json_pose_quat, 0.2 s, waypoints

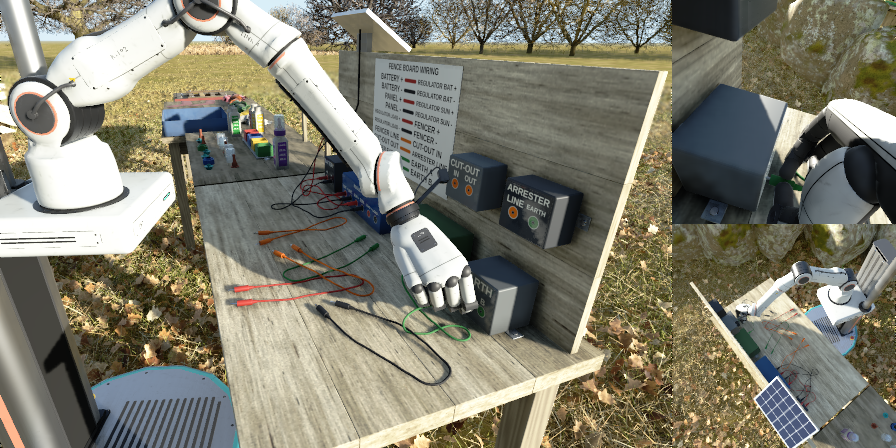R 800 -174 28, 36 11 -93, 21 -98 -3, 0, tips 24 53 154, 26 78 156, 9 64 89, -15 61 79, -32 60 72. Base. Camera 521 -806 495, 6 91 -42, 100 -7 0
{"arm": {"position": [0.800, -0.174, 0.028], "rotation": [0.036, -0.976, -0.102, -0.190], "gripper": 0.000, "thumb": [0.024, 0.053, 0.154], "index": [0.026, 0.078, 0.156], "middle": [0.009, 0.064, 0.089], "ring": [-0.015, 0.061, 0.079], "little": [-0.032, 0.060, 0.072]}, "base": [0.000, 0.000, 0.000]}

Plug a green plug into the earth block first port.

{"arm": {"position": [0.807, -0.172, 0.028], "rotation": [0.035, -0.976, -0.103, -0.190], "gripper": 0.001, "thumb": [0.029, 0.077, 0.140], "index": [0.031, 0.057, 0.144], "ring": [-0.015, 0.061, 0.078], "little": [-0.031, 0.059, 0.072]}}
